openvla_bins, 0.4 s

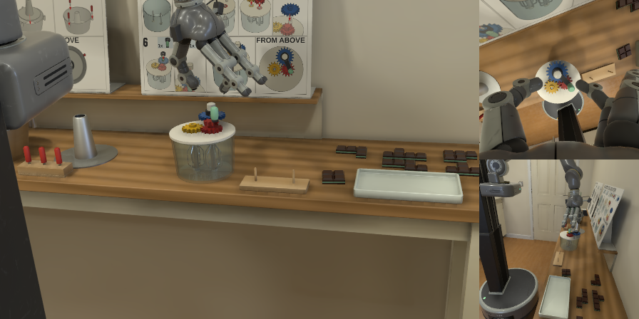R -68 -163 1279, 19 85 49, 80 16 -58, 62, tips 0 -43 169, 30 121 160, 0 42 173, -30 123 159. Camera 523, -5 -93 -38

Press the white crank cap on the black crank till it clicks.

109 97 82 150 130 117 119 128 128 128 128 128 128 128 130 130 128 127 128
